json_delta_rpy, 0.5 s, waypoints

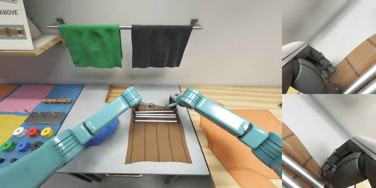R 583 -183 774, 0 0 -100, 100 -1 0, 0, tips 16 46 121, 21 55 124, 4 55 123. L 587 22 776, 1 0 -100, -100 1 -1, 24, tips 15 -28 125, 21 -68 126, 4 -66 126. Base. Head 0 45. Camera 179 0 1290, 71 0 -71, 0 -100 0

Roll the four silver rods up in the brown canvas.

{"right": {"position": {"x": 0.3, "y": -0.1, "z": -4.0}, "rotation": {"roll": -0.1, "pitch": 0.3, "yaw": 0.0}, "thumb": {"thumb_x": 4.1, "thumb_y": 25.3, "thumb_z": -13.6}, "index": {"index_x": -1.5, "index_y": -21.4, "index_z": -10.1}, "middle": {"middle_x": 0.8, "middle_y": -9.3, "middle_z": -3.8}}, "left": {"position": {"x": -0.1, "y": 0.6, "z": -3.8}, "rotation": {"roll": 0.2, "pitch": 0.4, "yaw": 0.0}, "grip": 0.03, "thumb": {"thumb_x": 0.1, "thumb_y": -9.2, "thumb_z": 0.0}, "index": {"index_x": -0.1, "index_y": 12.2, "index_z": -0.2}, "middle": {"middle_x": 0.0, "middle_y": 10.5, "middle_z": -0.1}}, "base": {"forward": -0.1, "left": -0.2, "turn_left": 0.0}, "head": {"pan": 0.1, "tilt": 0.0}}
